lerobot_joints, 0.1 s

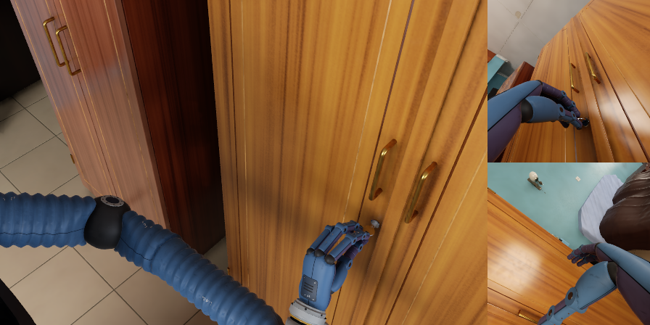R joints -38 48 83 130 75 -37 106, 431 -696 1136, 87 49 9, 50 -86 -11, 116, tips 15 -27 139, 23 111 142, 6 111 142, -11 111 137. L joints 68 -17 -84 73 -69 -98 106, 725 -399 910, 100 -1 1, 0 -38 -92, 5, tips 13 -30 145, 23 -47 141, 7 -53 144, -10 -44 138. Torso joints 221. Camera 214 -615 1689, 48 48 -74, 69 -72 -2
{"right_j1.pos": -37.7, "right_j2.pos": 48.3, "right_j3.pos": 83.0, "right_j4.pos": 130.5, "right_j5.pos": 74.6, "right_j6.pos": -37.5, "right_j7.pos": 105.7, "right_grip.pos": 100, "right_thumb_x.pos": 15.0, "right_thumb_y.pos": -27.0, "right_thumb_z.pos": 138.7, "right_index_x.pos": 23.0, "right_index_y.pos": 110.7, "right_index_z.pos": 142.2, "right_middle_x.pos": 6.1, "right_middle_y.pos": 110.9, "right_middle_z.pos": 142.1, "right_ring_x.pos": -10.6, "right_ring_y.pos": 111.5, "right_ring_z.pos": 137.5, "left_j1.pos": 67.5, "left_j2.pos": -17.0, "left_j3.pos": -84.3, "left_j4.pos": 73.4, "left_j5.pos": -69.2, "left_j6.pos": -98.4, "left_j7.pos": 106.4, "left_grip.pos": 4, "left_thumb_x.pos": 13.3, "left_thumb_y.pos": -30.5, "left_thumb_z.pos": 144.7, "left_index_x.pos": 23.0, "left_index_y.pos": -47.5, "left_index_z.pos": 141.1, "left_middle_x.pos": 7.3, "left_middle_y.pos": -53.4, "left_middle_z.pos": 143.8, "left_ring_x.pos": -10.4, "left_ring_y.pos": -44.0, "left_ring_z.pos": 137.5, "t1.pos": 220.7}

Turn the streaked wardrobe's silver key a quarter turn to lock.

{"right_j1.pos": -37.7, "right_j2.pos": 48.3, "right_j3.pos": 83.0, "right_j4.pos": 130.4, "right_j5.pos": 74.6, "right_j6.pos": -37.5, "right_j7.pos": 105.8, "right_grip.pos": 100, "right_thumb_x.pos": 15.0, "right_thumb_y.pos": -27.0, "right_thumb_z.pos": 138.7, "right_index_x.pos": 23.1, "right_index_y.pos": 110.7, "right_index_z.pos": 142.2, "right_middle_x.pos": 6.1, "right_middle_y.pos": 110.9, "right_middle_z.pos": 142.1, "right_ring_x.pos": -10.6, "right_ring_y.pos": 111.5, "right_ring_z.pos": 137.5, "left_j1.pos": 67.9, "left_j2.pos": -14.6, "left_j3.pos": -87.2, "left_j4.pos": 80.3, "left_j5.pos": -69.2, "left_j6.pos": -99.2, "left_j7.pos": 98.3, "left_grip.pos": 14, "left_thumb_x.pos": 13.3, "left_thumb_y.pos": -23.5, "left_thumb_z.pos": 144.7, "left_index_x.pos": 23.0, "left_index_y.pos": -56.5, "left_index_z.pos": 141.1, "left_middle_x.pos": 7.4, "left_middle_y.pos": -60.4, "left_middle_z.pos": 142.8, "left_ring_x.pos": -10.4, "left_ring_y.pos": -53.0, "left_ring_z.pos": 137.5, "t1.pos": 220.4}
